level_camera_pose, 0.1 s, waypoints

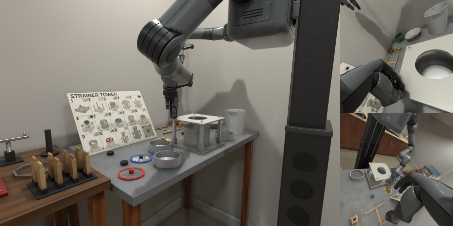R 69 -93 1299, 0 100 0, -15 0 -99, 63, tips 17 7 124, 27 86 125, 6 86 125, -13 40 67. L 19 155 955, -1 100 -2, -3 -2 -100, 18, tips 17 -25 123, 25 -63 125, 6 -57 124, -14 -43 56. Base. Camera 312, 0 15 99, 100 0 0
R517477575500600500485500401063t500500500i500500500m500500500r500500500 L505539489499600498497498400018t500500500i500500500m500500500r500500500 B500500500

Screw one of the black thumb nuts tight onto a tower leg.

R517477575500600500485500401064t500499500 L504533488499600498497498400006t500499500i500501500m500501499
